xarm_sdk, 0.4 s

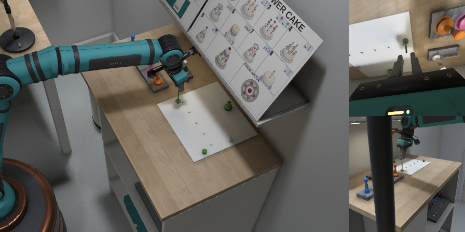R 852 -126 98, 24 1 -97, -3 100 0, 20. Camera 226 -1099 1415, 33 52 -79, 87 -48 4
arm.set_servo_cartesian([851.6, -126.3, 98.5, 179.8, 14.0, -178.4])
arm.set_gripper_position(155)

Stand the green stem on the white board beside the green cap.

arm.set_servo_cartesian([851.4, -127.1, 94.9, 180.0, 14.1, -178.3])
